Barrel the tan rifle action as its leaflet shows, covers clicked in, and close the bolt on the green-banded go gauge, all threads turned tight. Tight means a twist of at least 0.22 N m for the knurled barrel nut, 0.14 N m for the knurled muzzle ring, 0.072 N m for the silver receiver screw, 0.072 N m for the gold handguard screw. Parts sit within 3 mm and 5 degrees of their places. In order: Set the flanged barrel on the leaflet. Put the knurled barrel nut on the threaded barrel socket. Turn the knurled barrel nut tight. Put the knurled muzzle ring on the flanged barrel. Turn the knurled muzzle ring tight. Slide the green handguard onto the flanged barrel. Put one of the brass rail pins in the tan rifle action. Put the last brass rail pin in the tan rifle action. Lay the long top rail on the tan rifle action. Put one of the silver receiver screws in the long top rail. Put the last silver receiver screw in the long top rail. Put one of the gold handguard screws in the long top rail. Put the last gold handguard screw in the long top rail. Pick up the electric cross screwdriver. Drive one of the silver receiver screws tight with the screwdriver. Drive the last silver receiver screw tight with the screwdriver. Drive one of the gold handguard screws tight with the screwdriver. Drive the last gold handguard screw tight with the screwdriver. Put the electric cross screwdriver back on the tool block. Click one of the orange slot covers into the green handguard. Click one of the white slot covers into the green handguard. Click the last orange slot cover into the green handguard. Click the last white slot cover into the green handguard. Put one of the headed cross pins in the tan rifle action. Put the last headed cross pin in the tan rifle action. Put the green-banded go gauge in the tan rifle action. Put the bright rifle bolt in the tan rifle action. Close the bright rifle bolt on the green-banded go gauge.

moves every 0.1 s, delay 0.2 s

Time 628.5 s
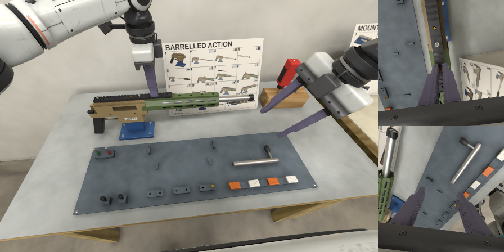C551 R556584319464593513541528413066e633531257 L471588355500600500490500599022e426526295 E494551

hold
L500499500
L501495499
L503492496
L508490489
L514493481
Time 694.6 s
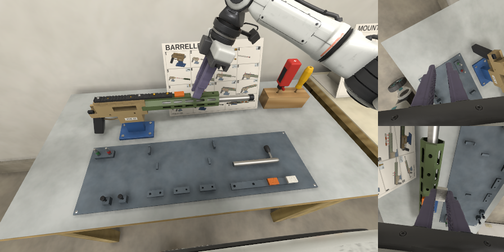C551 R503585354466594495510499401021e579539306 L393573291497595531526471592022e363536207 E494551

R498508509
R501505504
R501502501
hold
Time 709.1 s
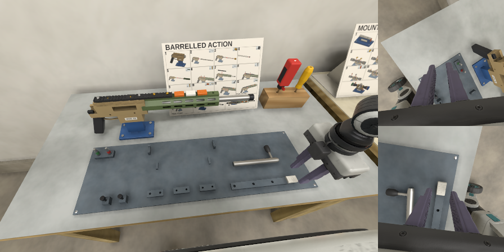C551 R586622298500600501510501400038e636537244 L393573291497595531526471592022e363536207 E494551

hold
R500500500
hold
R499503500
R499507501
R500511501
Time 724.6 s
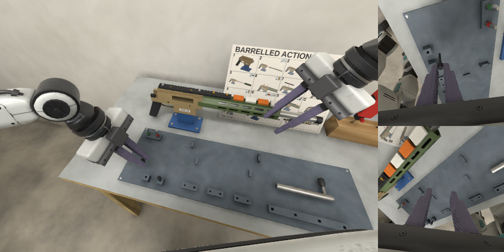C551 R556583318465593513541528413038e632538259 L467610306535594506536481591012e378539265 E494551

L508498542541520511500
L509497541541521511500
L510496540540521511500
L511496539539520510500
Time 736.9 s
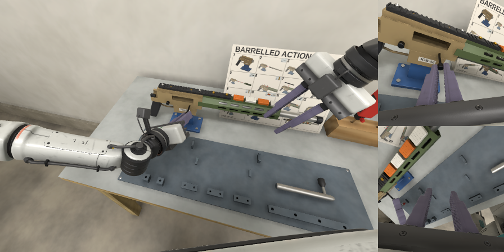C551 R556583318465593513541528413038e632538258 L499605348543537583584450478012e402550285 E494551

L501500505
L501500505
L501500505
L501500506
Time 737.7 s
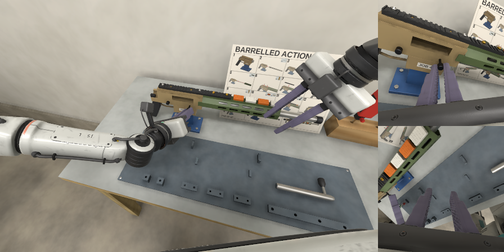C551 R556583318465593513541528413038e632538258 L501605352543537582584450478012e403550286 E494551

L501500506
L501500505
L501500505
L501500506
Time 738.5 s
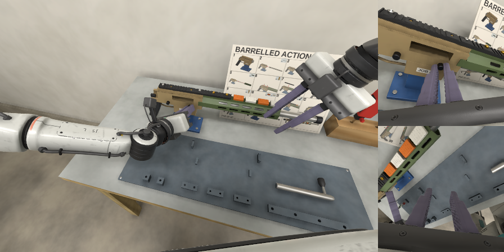C551 R556583318465593513541528413038e633538259 L502605356543537582584450478012e405550287 E494551

hold
hold
hold
hold
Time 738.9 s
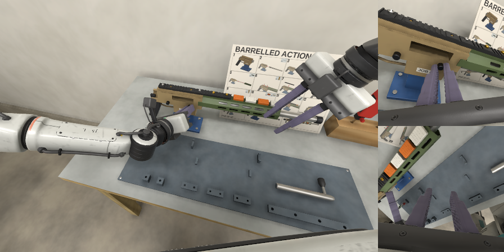C551 R556583318465593513541528413038e632538258 L501605356543537583584450478012e405550287 E494551

L500500500
hold
hold
hold
hold
L500500500500500500518
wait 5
L499500498
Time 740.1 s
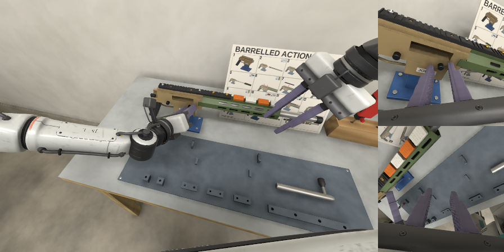C551 R556583318465593513541528413038e632538258 L501605356543537583584450478030e405550287 E494551

L498500493500499499500
L494500487498497496500
L489500481496494491500
L483500479493489483500
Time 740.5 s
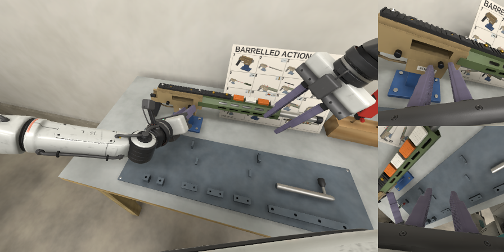C551 R556583318465593513541528413038e632538258 L500605353542537583583448481030e403551285 E494551

L478500481489482474500
L474500486486477467500e483526478
L472501491484475463500e485525477
L472502494483474461500e487524477
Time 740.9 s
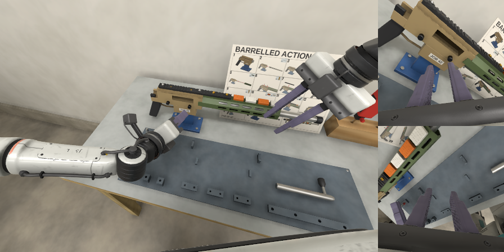C551 R556583318465593513541528413038e632538258 L492605345536536586565424505030e397558280 E494551

L472503495483473460500e489521478
L472503495483472460500
L472504495483472461500
L472505495483473461500
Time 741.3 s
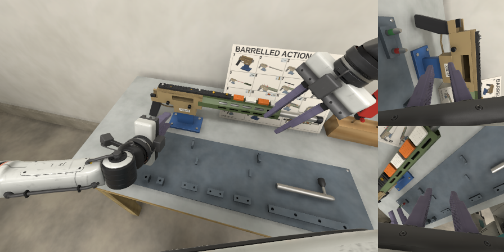C551 R556583318465593513541528413038e632538258 L480606342523542588502410543030e391568270 E494551

L473505495483473460500e488507479
L474506496483473461500e488504480
L476509497483474462500e489504480
L479512498485476465500e490503481
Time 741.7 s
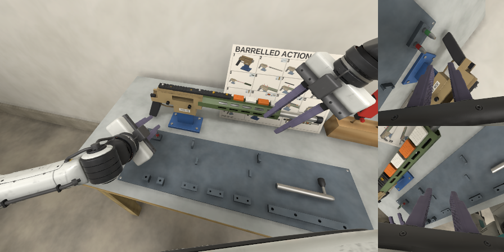C551 R556583318465593513541528413038e632538258 L467608340516554583434443550030e386574260 E494551

L484514501488481472500e493504484
L490514503491487480500
L494513504495492489500
L498509503498496495500
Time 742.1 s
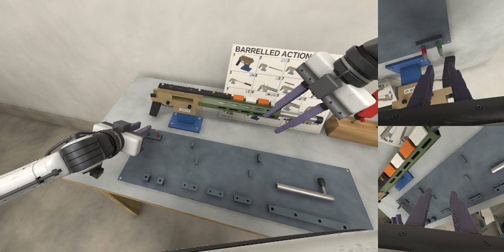C551 R556583318465593513541528413038e632538258 L459614340519563576405492530030e382575252 E494551

L500504501
hold
hold
L500503502
L501507503
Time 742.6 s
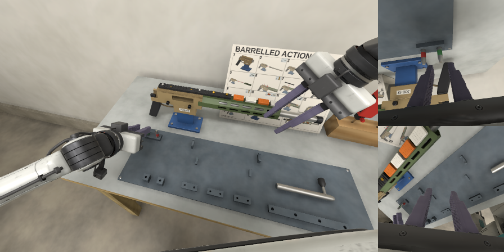C551 R556583318465593513541528413038e632538258 L458617341519564574403500525030e382577250 E494551

L501511505
L501515506500500501500
L502516507
L502516507
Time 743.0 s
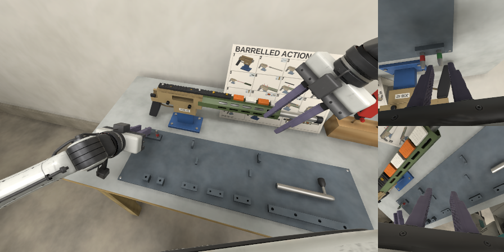C551 R556583318465593513541528413038e632538258 L459621343519564574403500525030e384579250 E494551

L501512505
L501507502
L500503501
hold
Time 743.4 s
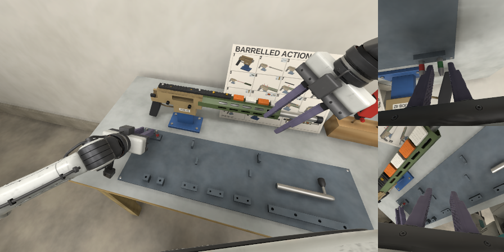C551 R556583318465593513541528413038e632538258 L459626345519564574403500525030e386581251 E494551

hold
L500500500500500500470
hold
hold
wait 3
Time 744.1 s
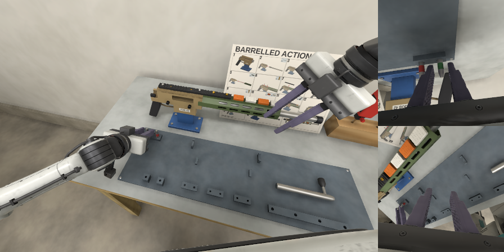C551 R556583318465593513541528413038e632538258 L459627345519564574403500525020e386581251 E494551

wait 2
L500497500
L500493500
L501486500501501501500
L502480500502501503500
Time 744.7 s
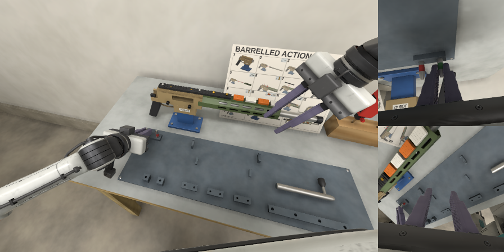C551 R556583318465593513541528413038e632538258 L459625345519564574403500525011e386581251 E494551

L506475501505503508500e502494511
L511472501510506514500e506496514
L517474502515509522500e513502516
L523477502520512529500e519507517
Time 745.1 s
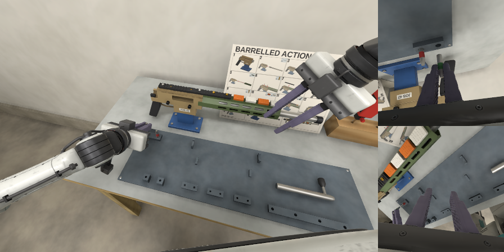C551 R556583318465593513541528413038e632538258 L461617345516561578405489528011e386579253 E494551

L527480502523514534500e521508517
L530482501525515536500e521507516
L532484501526515537500e520505515
L533484501526515536500e517502514
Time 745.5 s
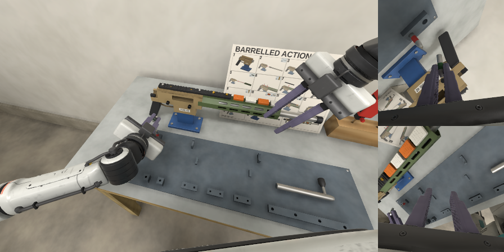C551 R556583318465593513541528413038e632538258 L472607346509540591428439534011e393581260 E494551

L532486503523514534500e514497515
L530487506521513530500
L525490509516510523500
L518494510511507517500
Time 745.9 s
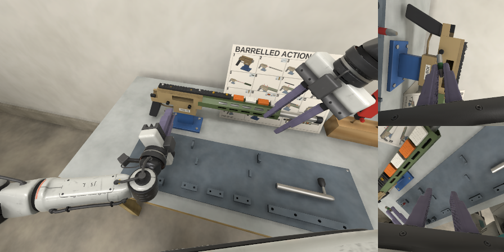C551 R556583318465593513541528413038e632538258 L486601347517510598477404513011e401582267 E494551

L511497510506504509500
L505499507502502503500
L501499504
hold
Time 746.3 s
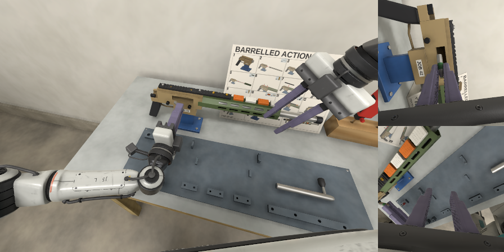C551 R556583318465593513541528413038e632538258 L493598351525499597499400500011e405580272 E494551

L500500500500500500500
L500500500
hold
L501500503
L501500507
L502500511
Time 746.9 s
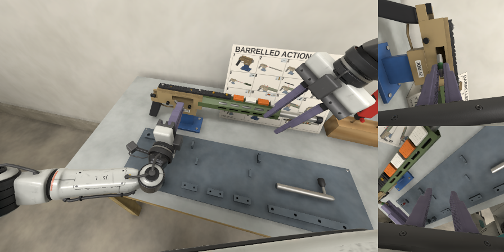C551 R556583318465593513541528413038e632538258 L493598352525500597500400500011e405579272 E494551

L503500513
L504500512
L502501509499500501500
Le502496505
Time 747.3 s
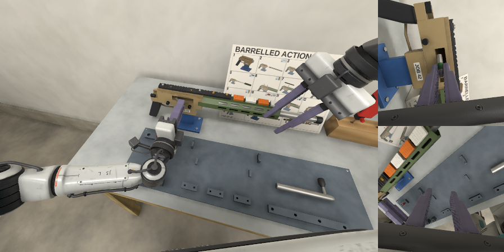C551 R556583318465593513541528413038e632538258 L494598357525499597500400499011e407579274 E494551

L501499501500500500500
hold
hold
L500500500500500500533
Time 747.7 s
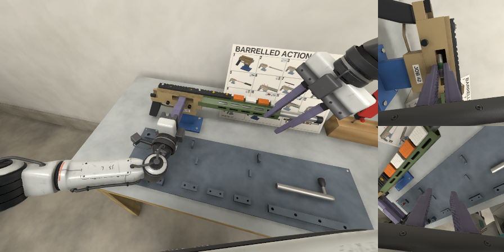C551 R556583318465593513541528413038e632538258 L495598359525500597500400500011e408578275 E494551

hold
hold
hold
hold
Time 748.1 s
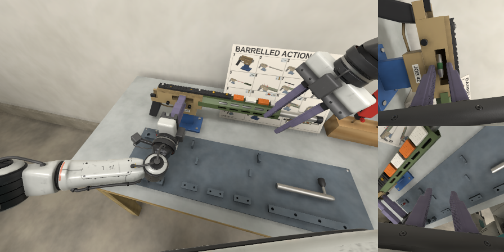C551 R556583318465593513541528413038e632538258 L495598359525500597500400500043e408578275 E494551

hold
L500500499
L499500494
L498500489
L498497486
L499493485
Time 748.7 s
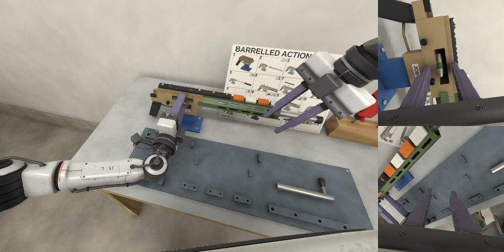C551 R556583318465593513541528413038e632538258 L495598358525500597500400500044e407578275 E494551

L502487490
L504484498
L505488504
L506494507
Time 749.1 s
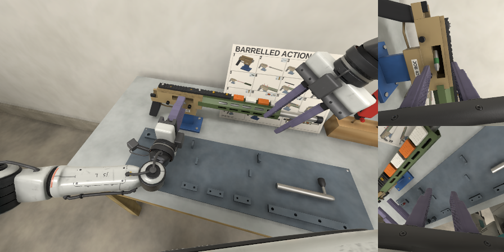C551 R556583318465593513541528413038e632538258 L495595352525500597500400500044e406578274 E494551

L506497510
L505499510
L505500510e507496506
L505500509
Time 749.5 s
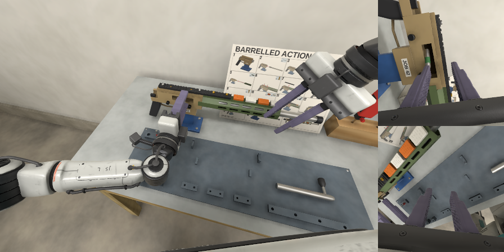C551 R556583318465593513541528413038e632538258 L497591355525500597500400500044e408577276 E494551

L504500508
L503500505
L502500503
hold
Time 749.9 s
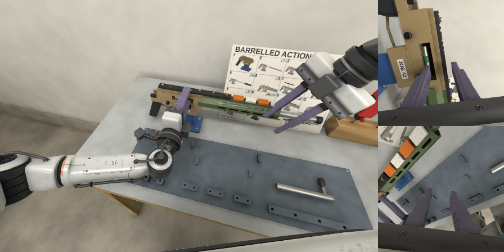C551 R556583318465593513541528413038e632538258 L499592359525500597500400500044e411577278 E494551

hold
hold
hold
hold
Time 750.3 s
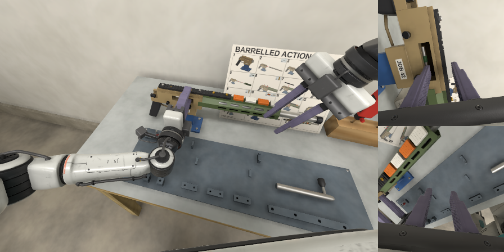C551 R556583318465593513541528413038e632538258 L500592359525500597500400500044e411577278 E494551

L494499501
L489498502
L484496504
L481496506
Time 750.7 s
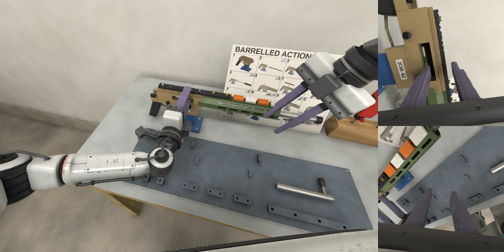C551 R556583318465593513541528413038e632538258 L498591360525500597500400500044e409576277 E494551

L486497510
L493498512
L499499511
L501500509
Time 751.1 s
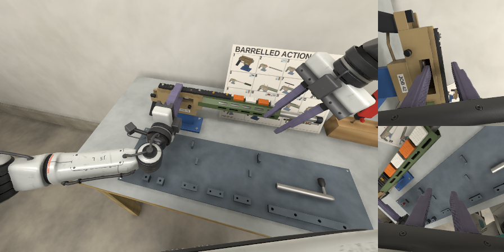C551 R556583318465593513541528413038e633538258 L492590362525500597500400500044e405574276 E494551

hold
hold
L501501500
L501502500e501498502
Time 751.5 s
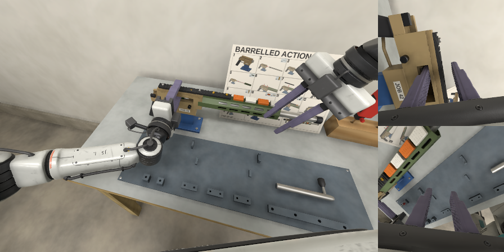C551 R556583318465593513541528413038e632538258 L491590366525500597500400500044e405573277 E494551

L503502499
L505502498
L507502498
L507502498
